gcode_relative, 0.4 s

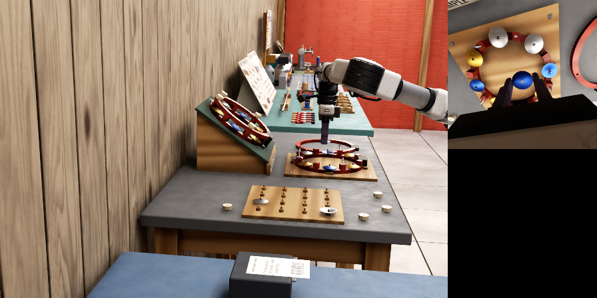R 615 -235 89, 1 0 -100, -7 -100 0, 41. Base. Camera 797 1612 490, 8 -97 -23, -100 -9 1

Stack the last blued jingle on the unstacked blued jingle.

G91 G1 X-18.9 Y-60.7 Z-24.5 A0.0 B0.0 C0.0 S36.3
